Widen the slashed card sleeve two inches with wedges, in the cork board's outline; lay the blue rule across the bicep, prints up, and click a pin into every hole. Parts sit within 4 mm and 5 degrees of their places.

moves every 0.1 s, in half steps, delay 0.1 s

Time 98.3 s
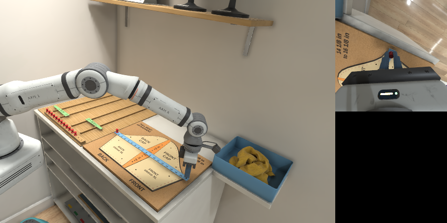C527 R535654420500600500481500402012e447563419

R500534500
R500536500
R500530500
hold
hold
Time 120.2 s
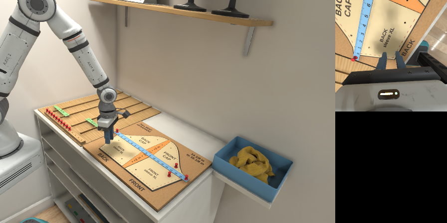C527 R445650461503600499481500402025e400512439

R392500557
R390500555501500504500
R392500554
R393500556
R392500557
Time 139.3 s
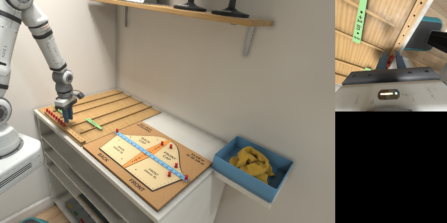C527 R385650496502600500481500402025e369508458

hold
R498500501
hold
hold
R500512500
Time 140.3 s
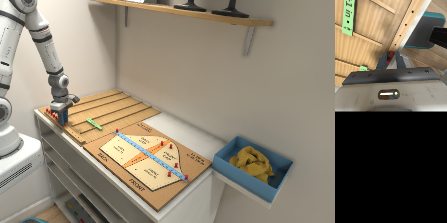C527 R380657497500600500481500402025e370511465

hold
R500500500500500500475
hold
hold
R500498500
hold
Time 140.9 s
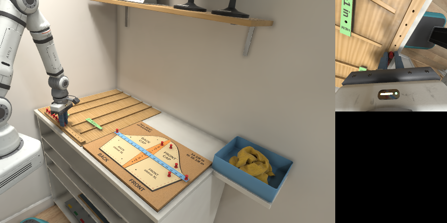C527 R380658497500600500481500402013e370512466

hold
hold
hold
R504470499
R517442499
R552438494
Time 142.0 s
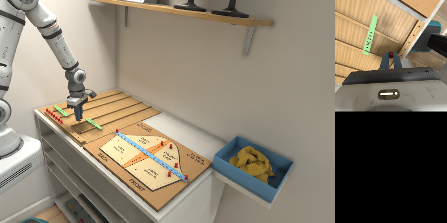C527 R404647495499600500481500402012e376508455

R622500488
R620500490
R620502490
R620502490
R619502488
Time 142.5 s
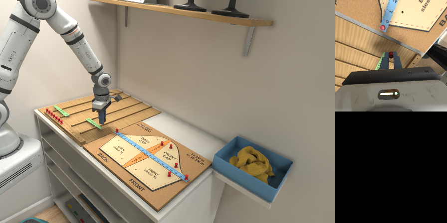C527 R434647493499600500481500402012e391513454

R619500488
R619500488
R620500490
R618500489
R618500489
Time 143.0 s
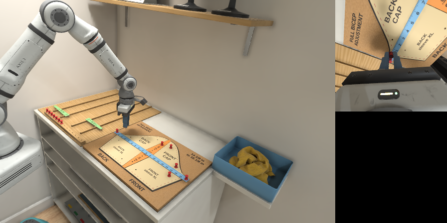C527 R464647490499600500481500402012e407521454

R618500489
R620502490
R618504489
R608512490
R579526493
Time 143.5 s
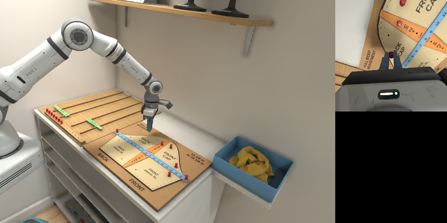C527 R493647487499600500481500402012e423535453

R546538496
R517530499
R504512499
hold
hold
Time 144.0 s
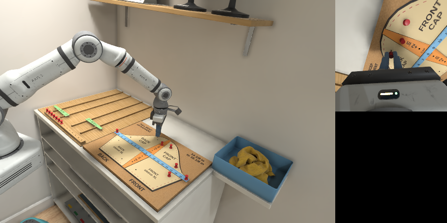C527 R502653487500600500481500402012e431545453

hold
R500510500
R498522501
R498530501
R500530500
R500530500
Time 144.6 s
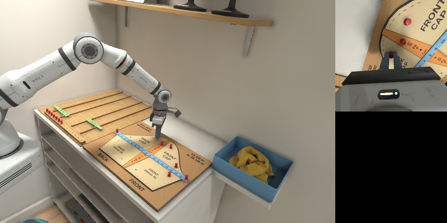C527 R502656487500600500481500402012e432546454

R500532500
R500530500
hold
hold
R500510500
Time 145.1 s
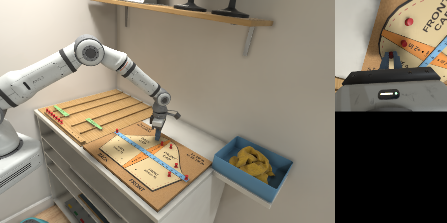C527 R502659487500600500481500402012e433548454

R500500500498500501512
R500496500
hold
hold
R498494501
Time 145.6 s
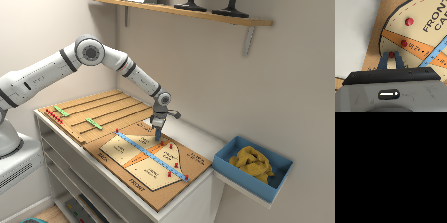C527 R502659487500600500481500402024e432548454

R491472502
R477448503
R443448505
R406468512
R383488515
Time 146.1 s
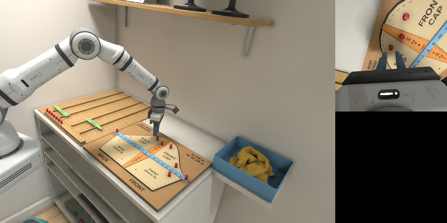C527 R497651487500600500481500402024e427540453

R380496515
R380500515
R380500515
R380498515
R382498513
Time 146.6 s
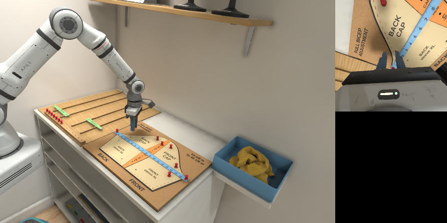C527 R468650491500600500481500402024e412526455

R382500513
R380500515
R380500515
R380500515
R380500515
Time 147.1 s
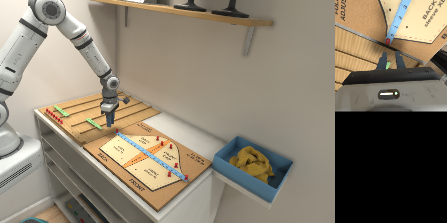C527 R438650494500600500481500402024e396516457

R380498515
R380498515
R383500515
R383500515
R380500515
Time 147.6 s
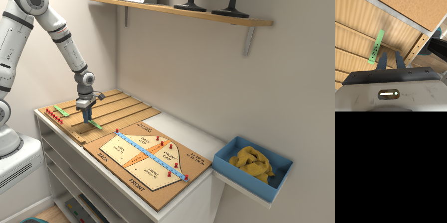C527 R408650498501600499481500402024e381511459

R380500515
R386502515
R406510514
R429516511501500502500
R461514506
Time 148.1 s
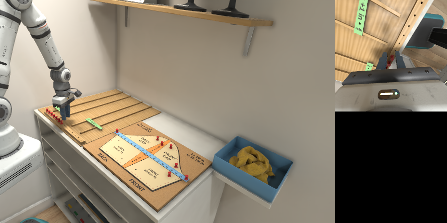C527 R380650501501600499481500402024e367509461

hold
hold
hold
hold
R500510500
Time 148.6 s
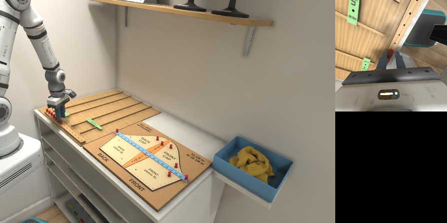C527 R375652502500600500481500402024e365509463

R500522500
R498528501
R498526501
R499516498
hold
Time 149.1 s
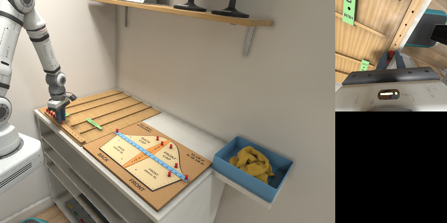C527 R375657502500600500481500402024e366512467

hold
R500498500500500500476
hold
hold
hold
hold
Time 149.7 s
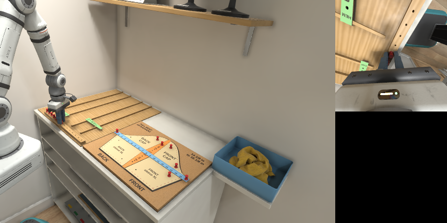C527 R375658502500600500481500402013e366512468

hold
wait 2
R504470499
R513444497
R544440485
R578458473
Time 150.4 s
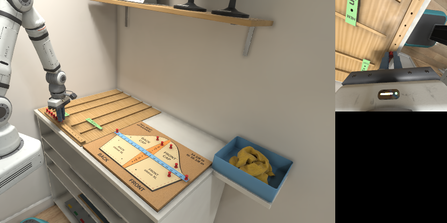C527 R376652502500600500481500402012e366509463

R603480468
R609492466
R609498466
R612500466
R610502465
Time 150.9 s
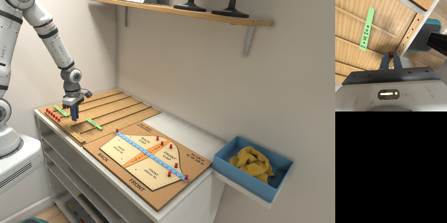C527 R399646494499600500481500402012e375507454

R610502465
R610500465
R610500465
R610502465
R612502466
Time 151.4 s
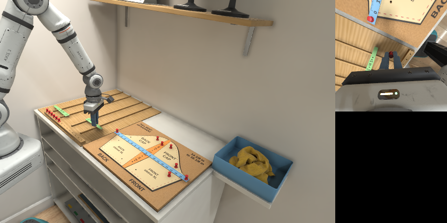C527 R426646486499600500481500402012e389510450

R612502466
R610500465
R609500466
R609500466
R609500466
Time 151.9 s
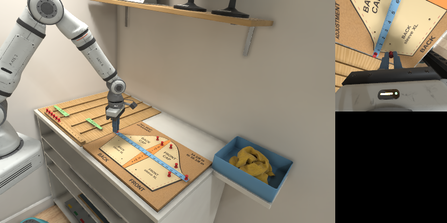C527 R454646477499600500481500402012e403516447

R610500465
R610500465
R609502466
R604506467
R598512469
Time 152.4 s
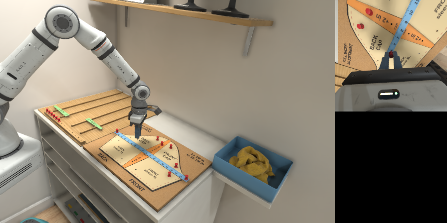C527 R481647468499600500481500402012e417525443

R572526478
R541536487
R515528496
R503512497
hold
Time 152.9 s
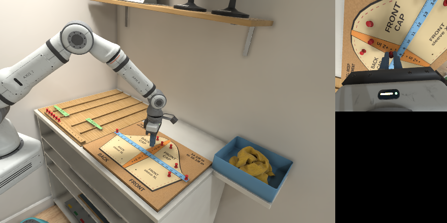C527 R497653464500600500481500402012e428535441

hold
hold
R500510500
R501522502
R501530502
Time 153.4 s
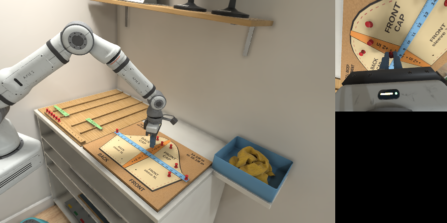C527 R497654463500600500481500402012e428536441

R501530502
R500528500
R500530500
R500530500
hold
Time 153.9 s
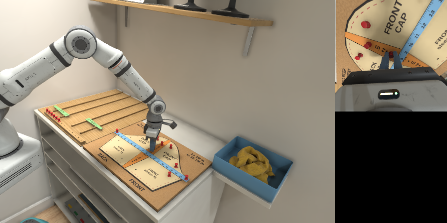C527 R497659463500600500481500402012e431539442

hold
R500510500
R501500502500500500512
R501498502
hold
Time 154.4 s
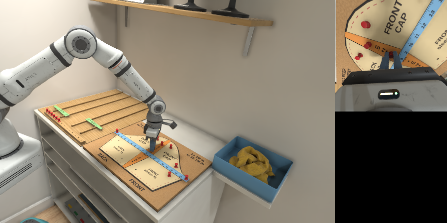C527 R497659463500600500481500402012e430539442

hold
hold
hold
R497494500
R491472502
R481448505
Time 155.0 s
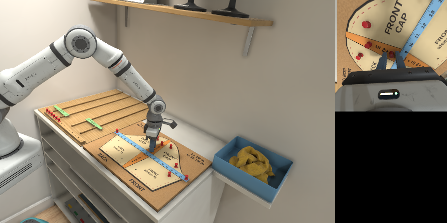C527 R497658464500600500481500402024e430538442

R450450518
R415468528
R394488537
R389494538
R391500537
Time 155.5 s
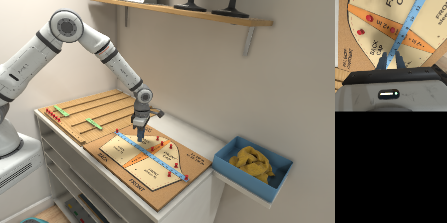C527 R479650470501600500481500402024e419527444

R391500537
R391500537
R389498538
R389500538
R391500537
